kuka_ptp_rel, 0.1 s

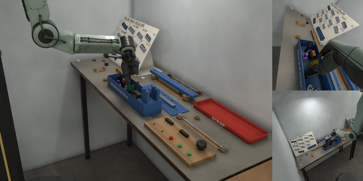R joints 16 2 82 36 -67 -71, 527 -1 62, 3 1 -100, 70 71 2, 6, tips 20 38 148, 21 72 150, 8 54 76, -14 52 67. Torso joints 836. Base. Camera -225 -1154 671, 51 74 -43, 83 -56 2

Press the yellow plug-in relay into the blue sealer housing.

PTP_REL {A1 0.00, A2 -0.04, A3 -0.11, A4 0.04, A5 0.12, A6 -0.10}
GRIP(0.0)
